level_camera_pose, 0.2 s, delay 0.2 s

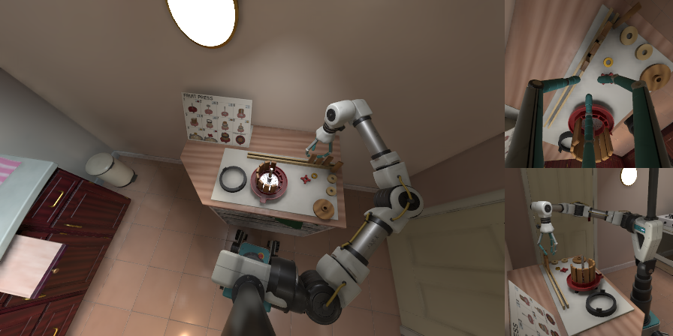R 319 764 464, -1 100 0, -13 0 -99, 40, tips 0 -27 200, 23 14 199, -22 13 200. Base. Camera 944, 0 90 44, 100 1 0
R580691366499600500487500401040t500500500i500500500m500500500 B500500500

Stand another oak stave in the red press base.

R586697371499600500484500401040t500499500
